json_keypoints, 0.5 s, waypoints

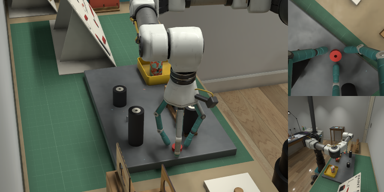R 460 61 41, 0 -1 -100, 99 16 0, 40, tips 0 -26 200, 23 13 199, -23 14 199. Camera 825 937 831, -25 -79 -56, -96 28 2
{"arm": {"points": [460.6, 62.1, 161.1, 430.4, 56.6, 41.2, 490.0, 65.9, 41.0], "thumb": [0.0, -26.2, 199.6], "index": [23.0, 12.9, 199.2], "middle": [-23.4, 13.7, 199.0]}}

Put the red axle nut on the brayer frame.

{"arm": {"points": [460.5, 61.4, 156.4, 433.1, 56.5, 36.5, 487.3, 65.0, 36.3], "thumb": [0.0, -20.9, 199.6], "index": [18.3, 11.0, 199.3], "middle": [-18.9, 10.8, 199.6]}}
